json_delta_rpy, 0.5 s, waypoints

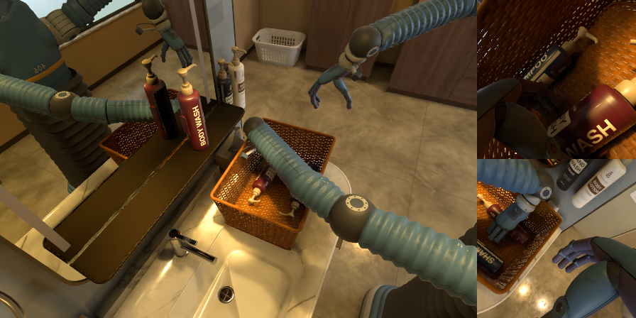R 706 -270 308, -23 -1 -97, 97 2 -23, 97, tips 15 -15 141, 23 97 142, 6 97 142, -11 98 137. L 849 -89 30, 8 0 -100, 100 3 8, 90, tips 15 16 141, 23 -88 142, 6 -89 142, -10 -90 137. Camera 575 577 937, 36 -56 -74, -87 -48 -6

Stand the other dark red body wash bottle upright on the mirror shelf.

{"right": {"position": {"x": 0.2, "y": -0.2, "z": -0.1}, "thumb": {"thumb_x": -0.2, "thumb_y": 0.8, "thumb_z": 0.0}, "index": {"index_x": 0.0, "index_y": -0.1, "index_z": -0.3}, "middle": {"middle_x": 0.2, "middle_y": -0.7, "middle_z": -0.2}, "ring": {"ring_x": 0.0, "ring_y": -0.7, "ring_z": 0.3}}, "left": {"position": {"x": -0.7, "y": -0.3, "z": -2.1}, "rotation": {"roll": 0.0, "pitch": 0.6, "yaw": 0.0}, "grip": 0.67, "thumb": {"thumb_x": 0.0, "thumb_y": -2.4, "thumb_z": 0.3}, "index": {"index_x": 0.0, "index_y": 9.8, "index_z": 0.4}, "middle": {"middle_x": 0.0, "middle_y": 9.7, "middle_z": 0.0}, "ring": {"ring_x": 0.0, "ring_y": 9.8, "ring_z": 0.0}}}
